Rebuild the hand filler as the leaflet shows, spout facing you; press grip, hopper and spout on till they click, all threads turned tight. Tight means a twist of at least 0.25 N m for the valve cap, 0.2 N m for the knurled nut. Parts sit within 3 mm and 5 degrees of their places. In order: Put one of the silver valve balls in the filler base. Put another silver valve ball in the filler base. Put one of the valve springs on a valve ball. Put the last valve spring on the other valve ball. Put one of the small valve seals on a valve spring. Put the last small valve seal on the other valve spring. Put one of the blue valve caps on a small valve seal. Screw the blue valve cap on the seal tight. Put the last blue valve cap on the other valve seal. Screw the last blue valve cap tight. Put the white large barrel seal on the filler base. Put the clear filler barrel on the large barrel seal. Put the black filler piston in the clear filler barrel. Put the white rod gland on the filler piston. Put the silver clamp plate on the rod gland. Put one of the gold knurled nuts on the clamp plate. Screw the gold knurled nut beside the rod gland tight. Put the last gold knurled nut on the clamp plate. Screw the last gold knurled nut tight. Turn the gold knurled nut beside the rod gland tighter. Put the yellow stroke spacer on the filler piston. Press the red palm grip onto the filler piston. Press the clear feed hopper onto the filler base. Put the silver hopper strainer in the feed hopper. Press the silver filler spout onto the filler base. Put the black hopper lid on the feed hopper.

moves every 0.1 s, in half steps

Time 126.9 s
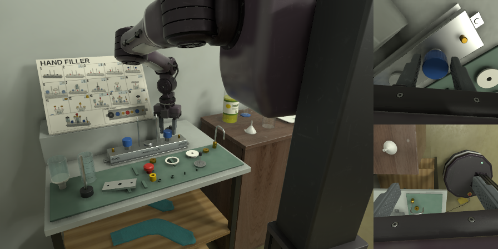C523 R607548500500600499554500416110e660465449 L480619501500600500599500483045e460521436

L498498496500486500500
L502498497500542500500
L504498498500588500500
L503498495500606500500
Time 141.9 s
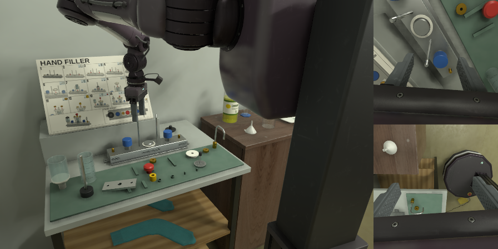C523 R607548500500600499554500416110e660466449 L452591480500600501483501402066e436492413

L435484424498494499500
L431510419498494499500
L433522420500494500500
L433528420500494500500e479512431
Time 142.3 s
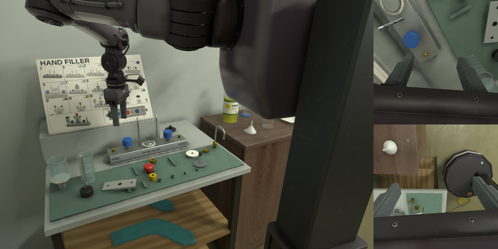C523 R607548500500600499554500416110e660466449 L437591463500600500487500401066e428493395

L433528420500494500500e485508435
L435528421500494500500e488516435
L436528422e490530431
L439528426499496502500
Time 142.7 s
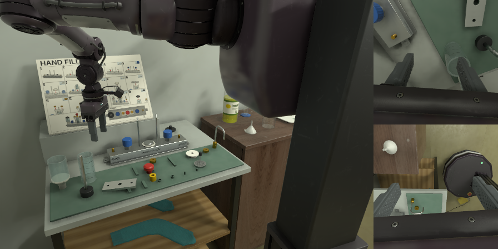C523 R607548500500600499554500416110e660465449 L422598446501600500491500400066e425497378

L446526436499494502500
L467524459
L484522480
L496514492
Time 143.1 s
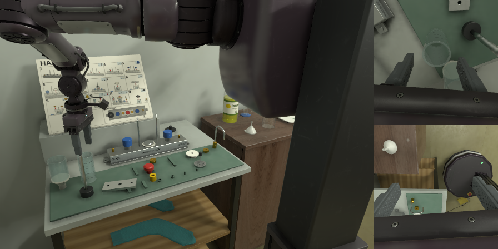C523 R607548500500600499554500416110e660465450 L414604436500600500494500400066e425500371

hold
hold
hold
hold
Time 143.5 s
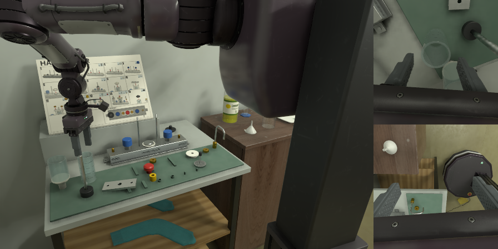C523 R607548500500600499554500416110e660465449 L414604436500600500493500400066e425500371

hold
L503498499
L503496502
hold
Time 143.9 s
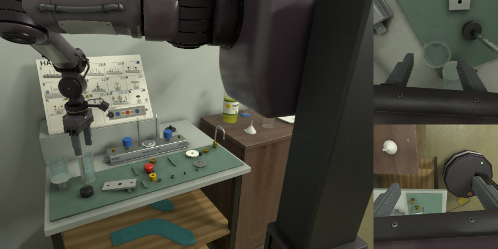C523 R607548500500600499554500416110e660465450 L414604437500600500493500400066e425500372

hold
hold
L502512497
L501526496
L501538496
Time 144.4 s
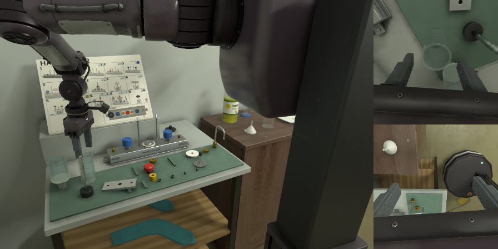C523 R607548500500600499554500416110e660465449 L414607436500600500493500400066e425501373

L501542498
Re495498504 L503536499e501516517
L501524498
L502512497
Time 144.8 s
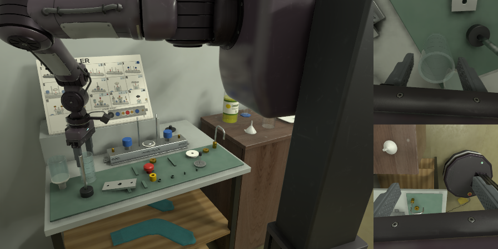C523 R607548500500600499554500416110e660465449 L414615436500600500494500400066e425503376

hold
hold
L501498498500498500479
hold
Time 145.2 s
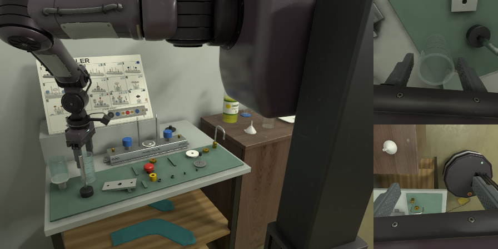C523 R607548500500600499554500416110e660465449 L414616436500600500494500400066e425504376

hold
hold
hold
hold
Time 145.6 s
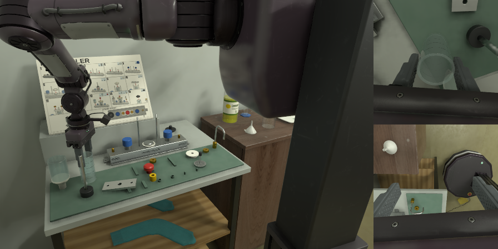C523 R607548500500600499554500416110e660465449 L414616436500600500494500400050e425504376

hold
hold
L503496499502500501494
hold
L501498498
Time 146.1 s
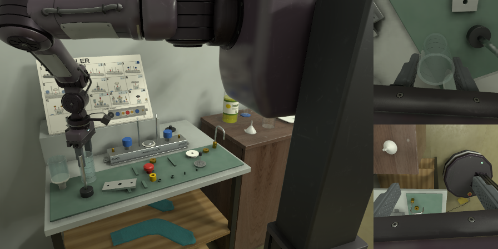C523 R607548500500600499554500416110e660465449 L414616436500600500494500400049e425504375

hold
hold
L504476501
L508452506
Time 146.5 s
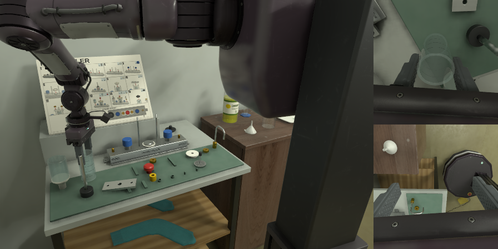C523 R607548500500600499554500416110e660465449 L414612437500600500494500400049e425503375

L523434523
L541424544
L551424557
L556428561
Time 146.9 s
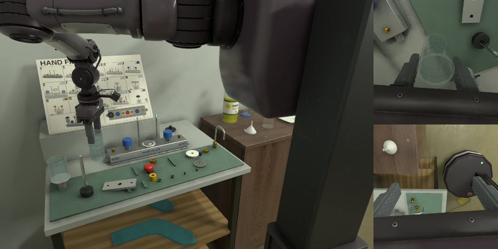C523 R607548500500600499554500416110e660465449 L423597447500600500494500400049e425500377

L557430562
L557430562e508470560
L557432562e512460565
L556430561e519450570
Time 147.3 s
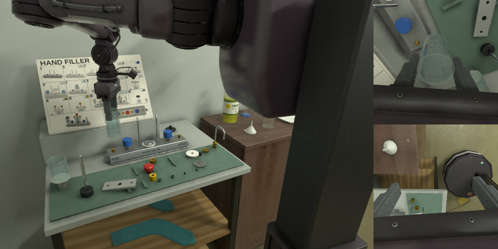C523 R607548500500600499554500416110e660465449 L435582461500600500494500400049e427494388

L556430561e526440570
L556432561e531446569
L558438565e537450570
L561448567e546454576
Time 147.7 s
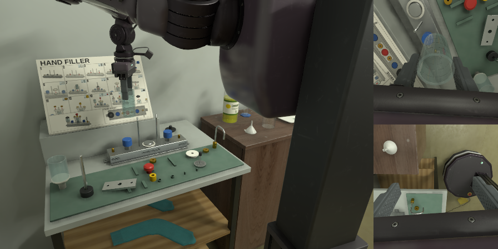C523 R607548500500600499554500416110e660465449 L448568476500600500494500400049e433482403

L564472571e550472581
L564504571e550496581
L546550550
L522588524
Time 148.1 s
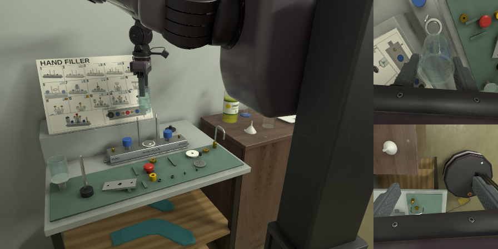C523 R607548500500600499554500416110e660465449 L459573489500600499494499400049e442480418

L507604507
L502604501
L501598498
L501586498
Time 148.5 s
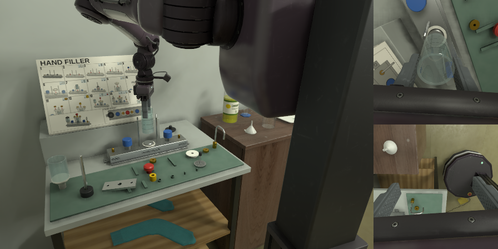C523 R607548500500600499554500416110e660465449 L460596490500600500494500400049e444492424

L501562498
L499540497
L498518496
hold
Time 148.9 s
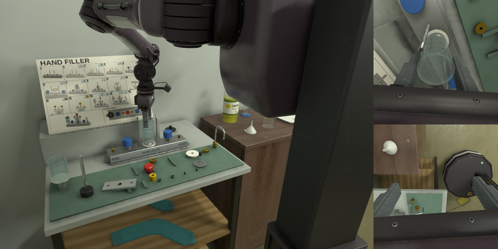C523 R607548500500600499554500416110e660465449 L460603490500600500494500400049e445498426

hold
L499498497
hold
L499506497
L499514497
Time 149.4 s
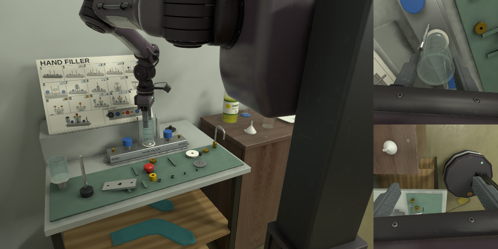C523 R607548500500600499554500416110e660465449 L460604490500600500494500400049e445498426

L499516497
L499514497
hold
hold
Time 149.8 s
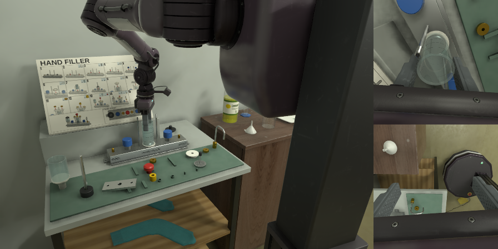C523 R607548500500600499554500416110e660465449 L460607490500600500494500400049e446500427

L501498498
hold
L501498498500500500510
hold
hold
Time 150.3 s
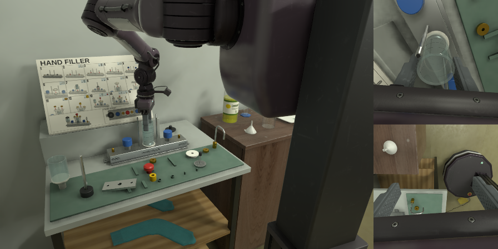C523 R607548500500600499554500416110e660465449 L460607490500600500494500400049e446500427

hold
hold
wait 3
L498500496
hold
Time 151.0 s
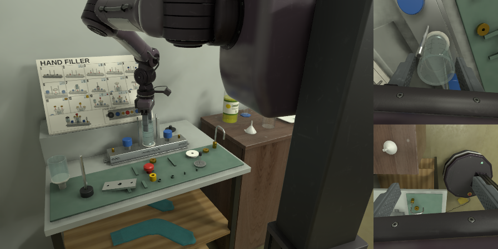C523 R607548500500600499554500416110e660465449 L460607490500600500494500400059e446500427

hold
hold
L499476494
L499450494500500500469
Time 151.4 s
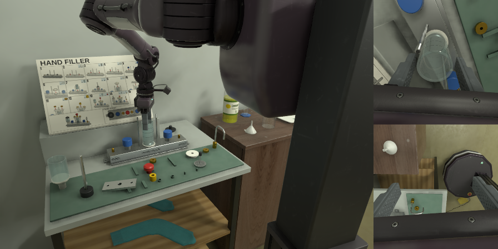C523 R607548500500600499554500416110e660465449 L460604490500600500494500400059e445499426

L493426488
L487414472
L473424446
L460450423e459470432
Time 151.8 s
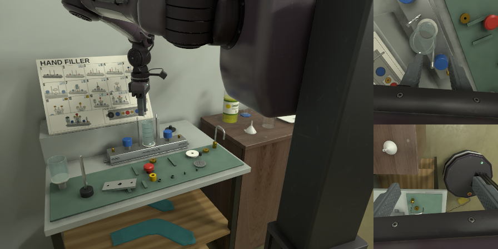C523 R607548500500600499554500416110e660465449 L456588482500600500494500400031e439490417

L450476409e456484421
L447496405e458502415
L447506403e465508415
L449506404
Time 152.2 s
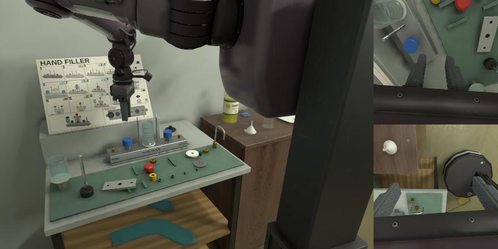C523 R607548500500600499554500416110e660465449 L444587461500600500494500400028e429489397

L450504405
L451506403
L450506405
L450506405
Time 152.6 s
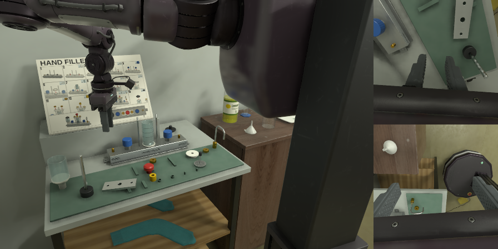C523 R607548500500600499554500416110e660465449 L433588440500600500494500400028e425495373

L450506405
L451506408
L455508413e519534417
Re496496502 L461510424e520514437
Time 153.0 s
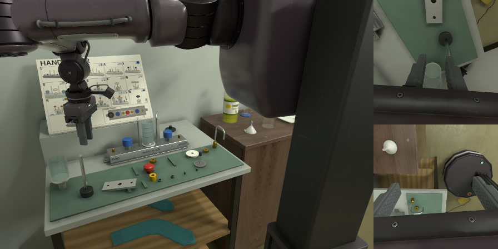C523 R607548500500600499554500416110e660465450 L422590421500600500494500400028e429504351

L474514449e511498464
L488516475
L497510493
L501504498500500500500
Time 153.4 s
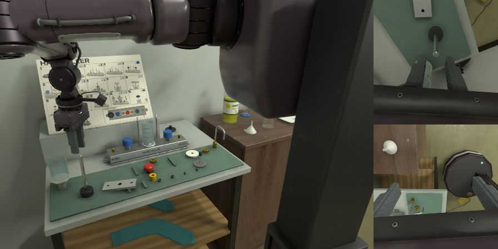C523 R607548500500600499554499416110e659465450 L419593416500600500494500400028e431504346

hold
hold
hold
hold
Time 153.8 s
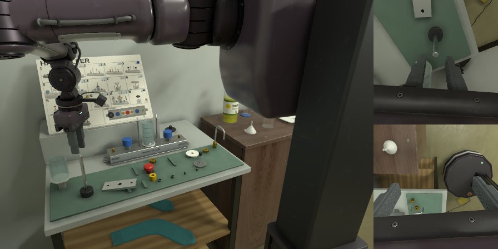C523 R607548500500600499554500416110e660465449 L419593415500600500494500400028e431504346

L503498499
L504496501
hold
hold
hold
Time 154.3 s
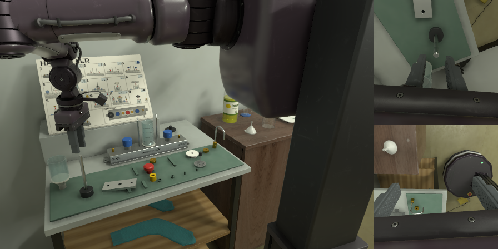C523 R607548500500600499554500416110e660465449 L420593416500600500494500400028e431504346

L502514497
L502528497
L503538499
L503544499
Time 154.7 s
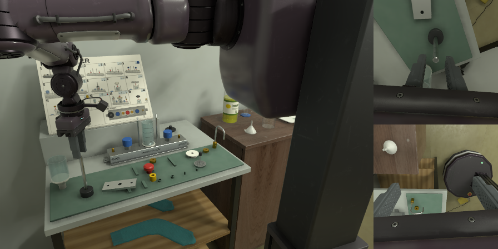C523 R607548500500600499554500416110e660465449 L420598416500600500494500400028e430504348

L501538498
L501526498
L501512498
hold
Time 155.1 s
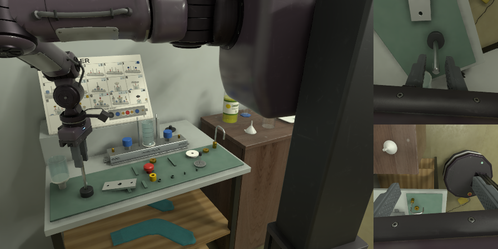C523 R607548500500600499554500416110e660465449 L420605416500600500494500400028e430504350

hold
L504498498500500500479
hold
L501498498
hold
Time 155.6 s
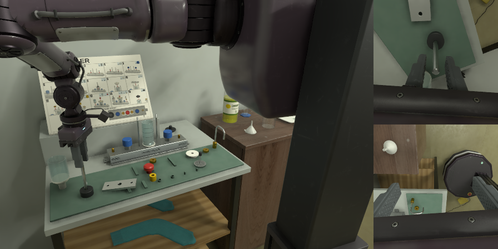C523 R607548500500600499554500416110e660465449 L420605416500600500494500400028e430504350

hold
hold
L501498498500500500496
hold
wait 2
